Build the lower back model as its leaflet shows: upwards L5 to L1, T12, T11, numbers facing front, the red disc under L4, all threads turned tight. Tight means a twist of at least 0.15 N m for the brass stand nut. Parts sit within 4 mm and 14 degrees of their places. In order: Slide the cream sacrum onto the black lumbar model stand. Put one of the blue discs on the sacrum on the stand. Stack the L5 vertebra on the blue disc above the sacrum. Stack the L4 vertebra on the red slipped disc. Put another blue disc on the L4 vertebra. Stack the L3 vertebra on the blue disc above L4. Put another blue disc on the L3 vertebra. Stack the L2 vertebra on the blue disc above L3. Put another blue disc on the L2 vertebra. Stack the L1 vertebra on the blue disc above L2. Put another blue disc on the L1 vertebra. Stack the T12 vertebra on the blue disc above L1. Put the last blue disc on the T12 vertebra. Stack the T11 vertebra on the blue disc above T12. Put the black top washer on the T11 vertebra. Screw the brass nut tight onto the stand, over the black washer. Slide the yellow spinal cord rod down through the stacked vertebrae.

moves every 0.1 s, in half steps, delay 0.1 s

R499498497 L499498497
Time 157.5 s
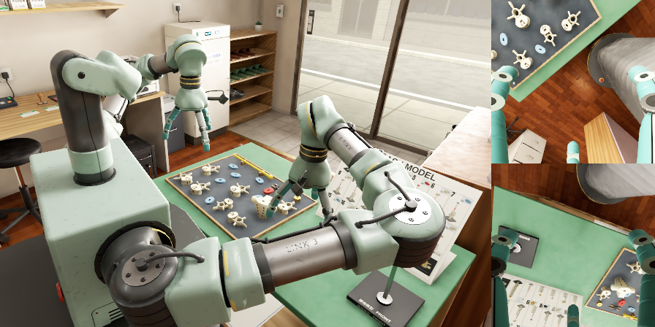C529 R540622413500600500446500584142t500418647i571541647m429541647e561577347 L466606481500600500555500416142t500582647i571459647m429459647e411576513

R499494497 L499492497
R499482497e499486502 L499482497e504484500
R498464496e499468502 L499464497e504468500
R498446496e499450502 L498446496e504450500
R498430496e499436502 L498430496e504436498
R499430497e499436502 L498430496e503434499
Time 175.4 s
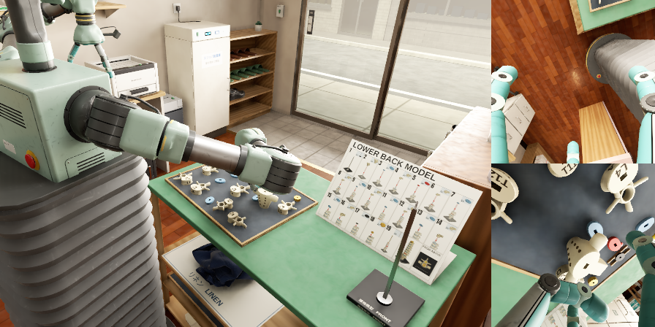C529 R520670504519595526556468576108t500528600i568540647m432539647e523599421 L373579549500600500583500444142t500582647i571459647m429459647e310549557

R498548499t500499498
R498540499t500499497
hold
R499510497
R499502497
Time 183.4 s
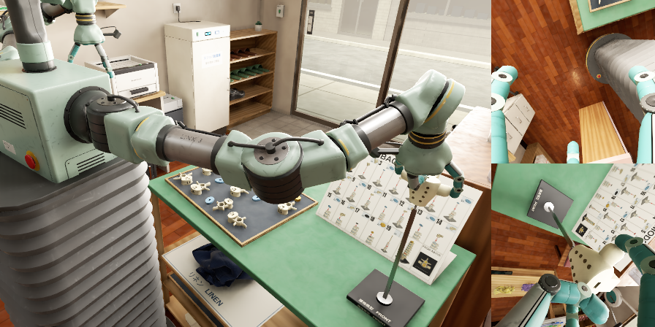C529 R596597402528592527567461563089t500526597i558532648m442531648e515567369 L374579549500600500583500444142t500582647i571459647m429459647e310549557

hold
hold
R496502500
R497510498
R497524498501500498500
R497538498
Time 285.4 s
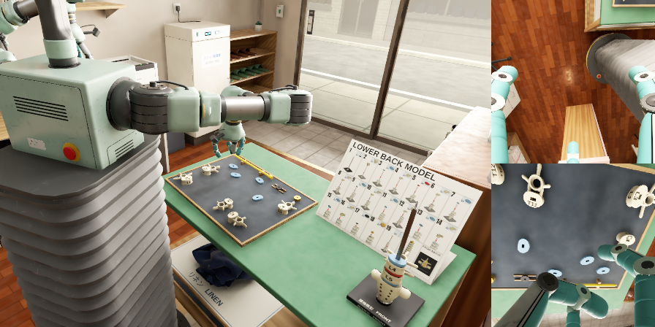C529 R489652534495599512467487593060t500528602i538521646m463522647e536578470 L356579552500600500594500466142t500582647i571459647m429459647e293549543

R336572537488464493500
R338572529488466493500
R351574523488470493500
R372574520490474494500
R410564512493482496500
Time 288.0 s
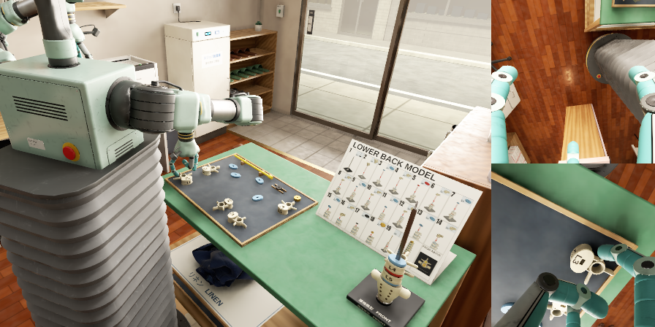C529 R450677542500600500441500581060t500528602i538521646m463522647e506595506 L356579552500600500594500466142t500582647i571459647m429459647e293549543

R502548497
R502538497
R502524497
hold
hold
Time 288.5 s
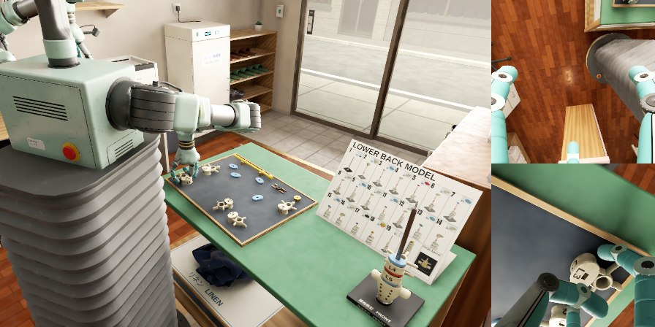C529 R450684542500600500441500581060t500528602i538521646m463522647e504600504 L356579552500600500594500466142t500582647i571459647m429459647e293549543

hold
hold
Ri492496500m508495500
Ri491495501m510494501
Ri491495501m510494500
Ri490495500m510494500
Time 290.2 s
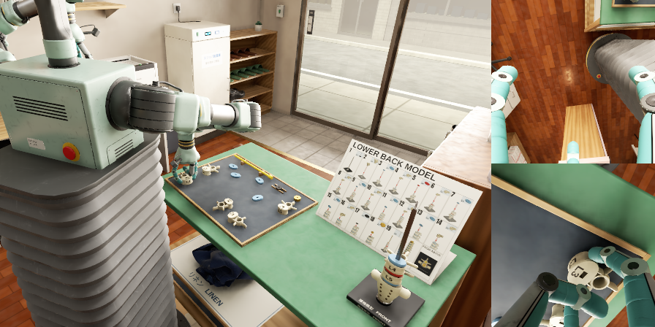C529 R450683542500600500441500581044t500528602i529514649m473512649e505600504 L356579552500600500594500466142t500582647i571459647m429459647e293549543

R552410466502506501500
R582410447503510502500
R613414429505514503500
R630418416507516504500
R637418409507520504500
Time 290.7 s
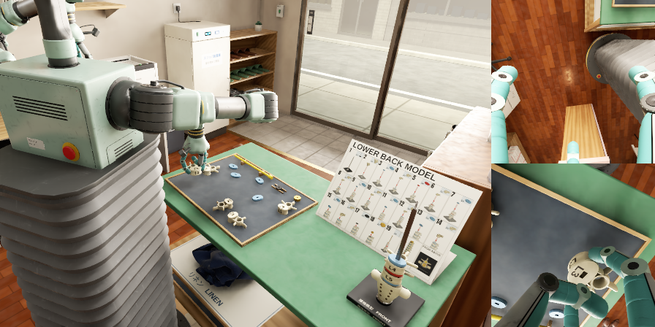C529 R463667535499600502445497583044t500528602i529514649m473512649e517589497 L356579552500600500594500466142t500582647i571459647m429459647e293549543

R635416405505522503500
R632414401505524503500
R629412399506526501500
R626410399506528501500
R626408399504530500500
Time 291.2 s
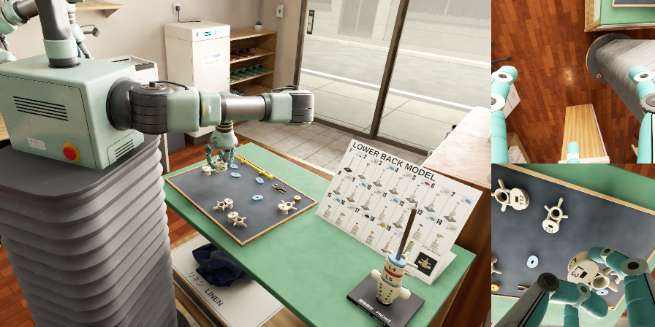C529 R488651517497600508458492590044t500528602i529514649m473512649e537577467 L356579552500600500594500466142t500582647i571459647m429459647e293549543

R625408401503532499500
R626408404503534499500
R626408407501536498500
R626410407501538498500
R628414408500540500500
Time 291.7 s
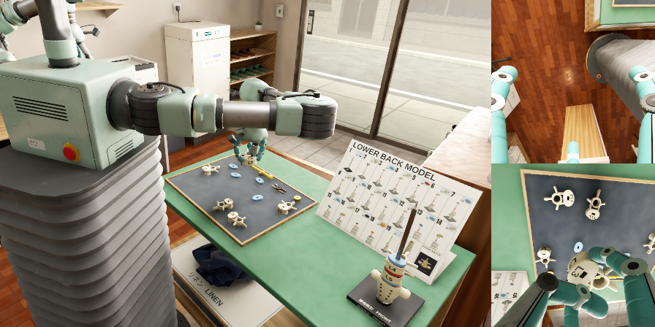C529 R513634499499599511479489597044t500528602i529514649m473512649e542569432 L356579551500600500594500466142t500582647i571459647m429459647e293549543

R631418407498540499500
R634420406498540499500
R632422405498540499500
R631424400497542501500
R628430393497542501500e473514438
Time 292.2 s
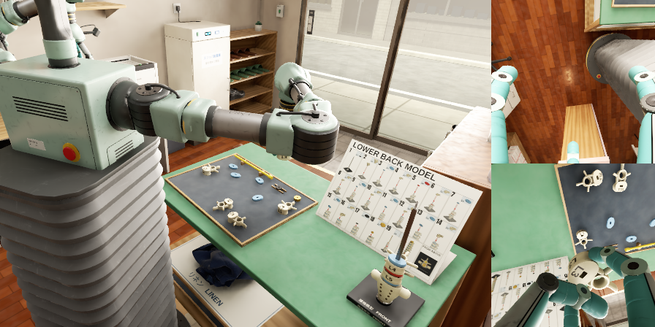C529 R538619481502599510505490599044t500528602i529514649m473512649e537570407 L356579551500600500594500466142t500582647i571459647m429459647e293549543

R625434387497542501500e478514449
R624438384496540500500
R621440382496540500500
R620440379496540500500
R612444372496540502500
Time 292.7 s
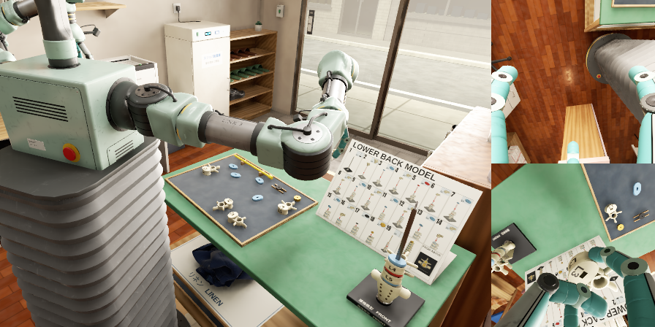C529 R562607460503600508531491595044t500528602i529514649m473512649e533572396 L357579551500600500594500466142t500582647i571459647m429459647e293549543

R605448365496540502500e489468476 Le502500501
R596454357496540502500e484456473 Le503500502
R590458351494538501500e481446474
R586458346496538500500e486444482
R583458347496538500500e497450501
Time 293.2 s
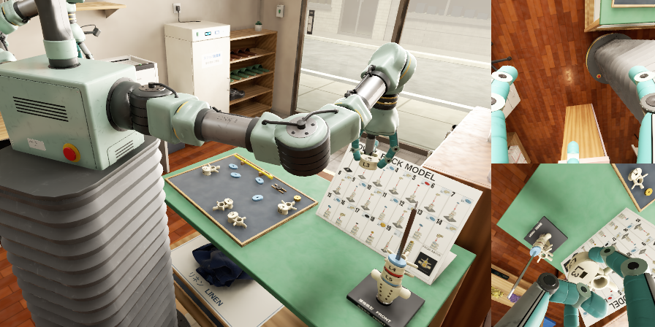C529 R582598434502600505555494583044t500528602i529514649m473512649e530567391 L357579551500600500594500466142t500582647i571459647m429459647e293549543

R580462352496536500500e506460518
R573472364497534501500e517466534
R557494394497526501500e517482534
R537516426497518501500
R518528459
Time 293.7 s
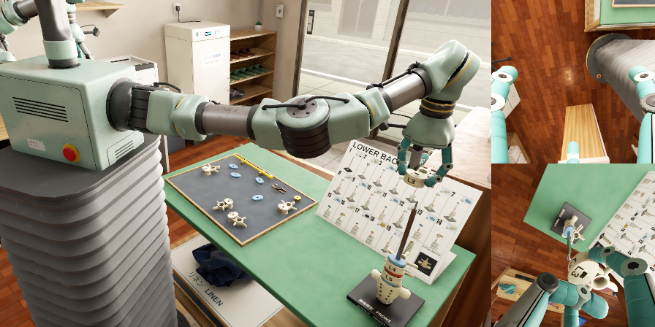C529 R597593408502600504572496569044t500528602i529514649m473512649e530559393 L357579551500600500594500466142t500582647i571459647m429459647e293549543

R507528481
R501518494
hold
hold
hold
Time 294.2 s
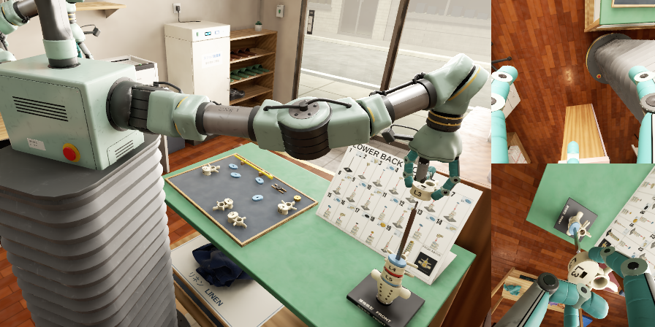C529 R599598404502600502574497568044t500528602i529514649m473512649e531560393 L357579551500600500594500466142t500582647i571459647m429459647e293549543

hold
hold
hold
R494496499
R491496499
hold
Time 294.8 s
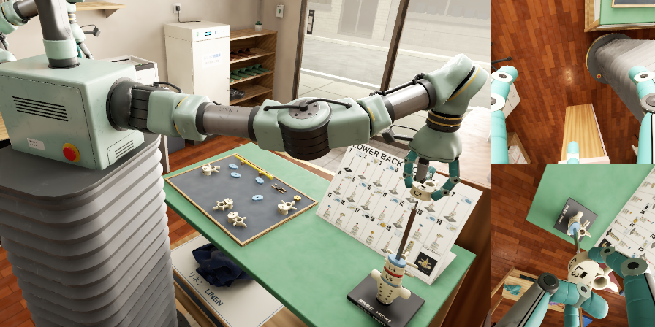C529 R599598404502600502574497568044t500528602i529514649m473512649e531560393 L357579551500600500594500466142t500582647i571459647m429459647e293549543

hold
hold
hold
hold
R498500499500496500500
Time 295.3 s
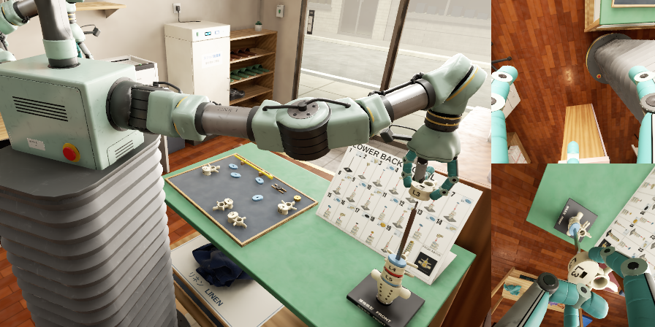C529 R598598405502600502574497568044t500528602i529514649m473512649e530560393 L357579551500600500594500466142t500582647i571459647m429459647e293549543

R498504496500492500500
R498508496501490498500
R498510496501488498500
R498510496501488498500
R498512496501488498500
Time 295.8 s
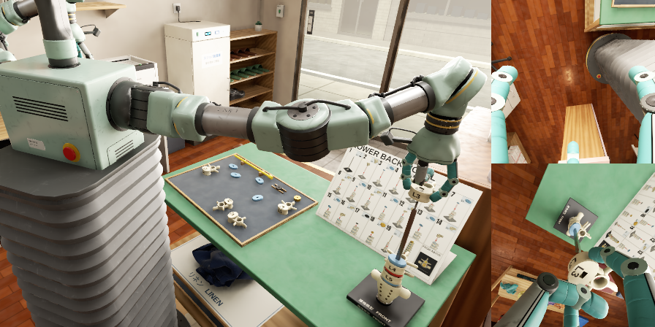C529 R598599404503600503571496571044t500528602i529514649m473512649e530560392 L357579552500600500594500466142t500582647i571459647m429459647e293549543

R498512496
R498512496500494500500
R498508499
R497506498
hold
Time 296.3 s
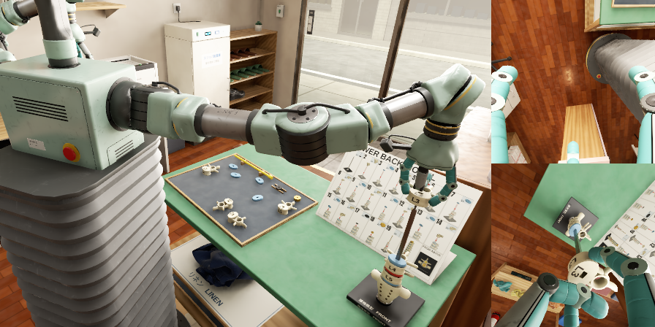C529 R598602404503600503566496575044t500528602i529514649m473512649e530561391 L357579551500600500594500466142t500582647i571459647m429459647e293549543

R497500498
hold
hold
R498504499
R498512499501500498500
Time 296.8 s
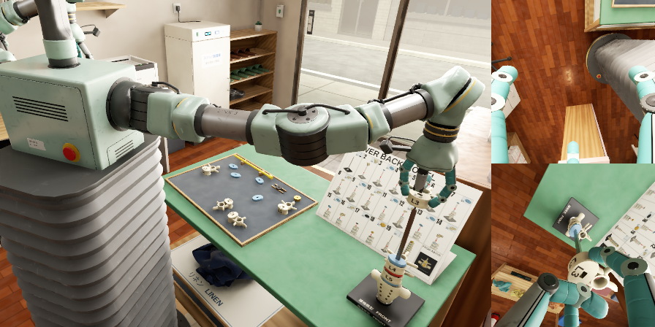C529 R598603404502600503566496575044t500528602i529514649m473512649e530562391 L357579551500600500594500466142t500582647i571459647m429459647e293549543

R497522498505500496500
R495528497511500490500
R493530496521500482500
R493528493530500474500
R491526492537500467500e440556415 Le502500501
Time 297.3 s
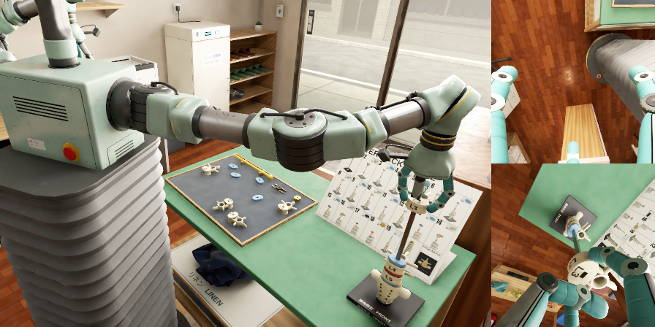C529 R599607404506600507566491574044t500528602i529514649m473512649e527563387 L357579552500600500594500466142t500582647i571459647m429459647e293549543

R491524492541500464500
R492526495542500463500
R493532496542500463500
R493550496536500468500
R495570497528500477500
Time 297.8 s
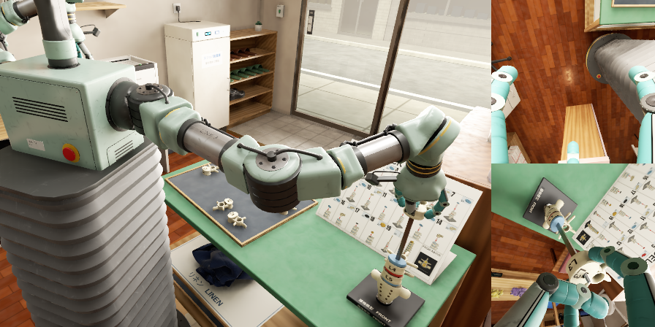C529 R598612403528591531560458568044t500528602i529514649m473512649e515576372 L357579551500600500594500466142t500582647i571459647m429459647e293549543

R497596498518500486500e466592491
R497614498e477586502
R496624500e484584511
R496624500e488576516
R497606501
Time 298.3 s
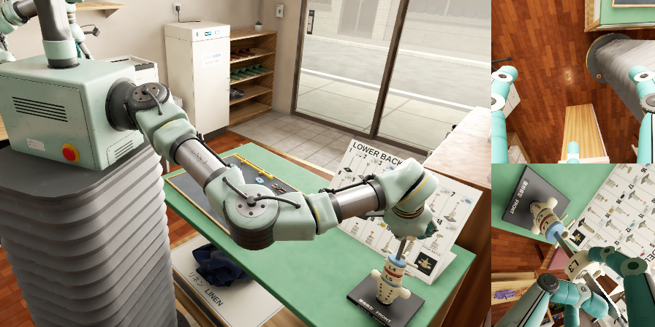C529 R598630403537583542555444562043t500528602i529514649m474512649e508593369 L357579552500600500594500466142t500582647i571459647m429459647e293549543

R496582500
R497554501
R497532498
hold
hold
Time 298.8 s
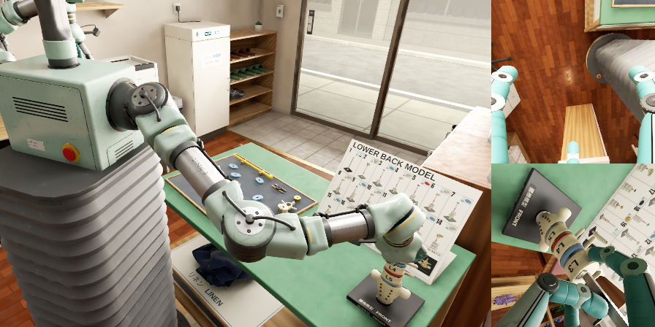C529 R598647404537583542555444561043t500528602i529514649m473512649e506602371 L357579551500600500594500466142t500582647i571459647m429459647e293549543

R498500499
hold
hold
Ri509505500m490506500
Ri511507500
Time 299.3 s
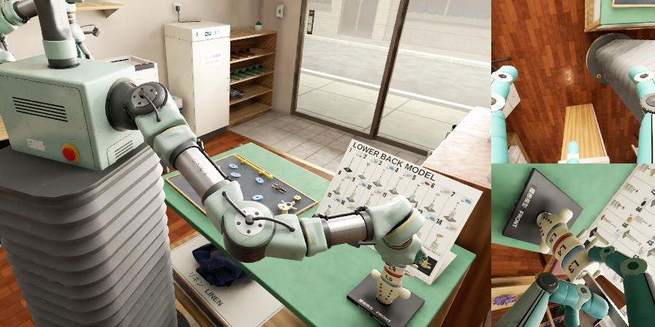C529 R598647404537583542555444562043t500528602i529514649m473512649e506602371 L356579551500600500594500466142t500582647i571459647m429459647e293549543

Ri512507500m489506500
Ri508505499m490506499
Ri501502499m496504499
Ri498501498m500503498
Ri497500499
